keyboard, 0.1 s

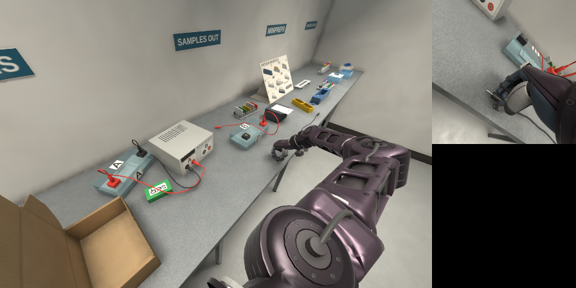R 292 531 525, 0 100 1, -71 0 71, 14, tips 13 18 104, 20 47 105, 5 43 105, -9 34 55, -18 33 50. Base. Head -50 40. Camera 543, 0 65 76, 100 0 0

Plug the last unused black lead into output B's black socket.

> x5 thumb 0 1 0
